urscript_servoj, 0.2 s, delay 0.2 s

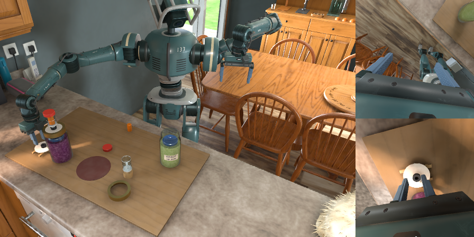R joints 88 58 -103 48 -81 78 100, 516 -559 72, 0 0 -100, -94 35 0, 34. L joints 6 122 19 121 131 -92 36, 301 323 339, 0 0 -100, 0 -100 0, 110. Torso joints 483. Base. Camera 1421 175 901, -81 -8 -58, -11 99 2
servoj([1.5327, 1.0153, -1.7938, 0.8349, -1.4166, 1.3649, 1.7382]) # right
rq_move(176) # right
servoj([0.1098, 2.1380, 0.3321, 2.1177, 2.2820, -1.6144, 0.6302]) # left
rq_move(0) # left
set_torso([0.483])
set_base([0.000, 0.000, 0.0000])

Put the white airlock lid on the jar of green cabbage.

servoj([1.4998, 1.0130, -1.7952, 0.8637, -1.4162, 1.3269, 1.7684]) # right
rq_move(155) # right
set_base([0.000, 0.000, -0.0002])
